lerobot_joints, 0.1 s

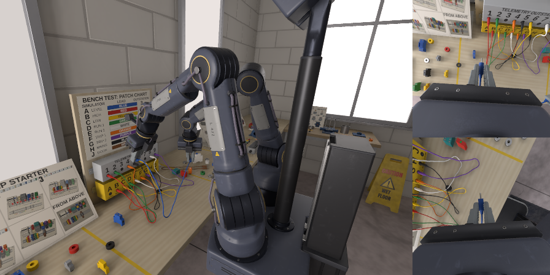R joints -68 46 -60 107 3 48 77, 436 -130 257, 14 -26 -95, -89 -45 0, 11. L joints -52 26 -41 102 -14 35 22, 527 127 335, 47 0 -88, 0 -100 0, 11. Torso joints 584. Base. Camera -77 628 679, 47 -82 -32, -86 -50 4
{"right_j1.pos": -67.9, "right_j2.pos": 45.8, "right_j3.pos": -60.0, "right_j4.pos": 107.4, "right_j5.pos": 2.9, "right_j6.pos": 47.8, "right_j7.pos": 76.5, "right_grip.pos": 10, "left_j1.pos": -51.8, "left_j2.pos": 26.4, "left_j3.pos": -41.4, "left_j4.pos": 102.3, "left_j5.pos": -14.5, "left_j6.pos": 35.0, "left_j7.pos": 22.1, "left_grip.pos": 10, "t1.pos": 584.0, "forward.pos": 0.0, "left.pos": 0.0, "turn_left.pos": 0.0}

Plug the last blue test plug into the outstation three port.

{"right_j1.pos": -71.7, "right_j2.pos": 39.2, "right_j3.pos": -62.0, "right_j4.pos": 103.8, "right_j5.pos": -1.0, "right_j6.pos": 55.4, "right_j7.pos": 72.5, "right_grip.pos": 0, "left_j1.pos": -52.7, "left_j2.pos": 24.9, "left_j3.pos": -41.8, "left_j4.pos": 101.2, "left_j5.pos": -15.0, "left_j6.pos": 37.2, "left_j7.pos": 22.1, "left_grip.pos": 0, "t1.pos": 584.0, "forward.pos": 0.2, "left.pos": 0.0, "turn_left.pos": 0.0}
